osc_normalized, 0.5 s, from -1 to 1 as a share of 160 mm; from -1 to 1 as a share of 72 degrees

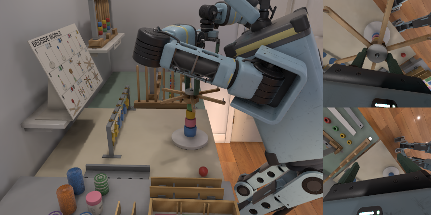R 404 -297 322, 0 0 -100, -100 3 0, 110. L 349 42 251, -1 1 -100, -81 59 1, 57. Base. Camera 6 1000 653, 41 -80 -43, -89 -45 -1

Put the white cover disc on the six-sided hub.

[0.000, 0.000, 0.000, 0.000, 0.000, 0.000, -1.00, -0.001, 0.000, -0.015, 0.000, 0.000, 0.000, 0.15, 0.000, 0.000, 0.000]
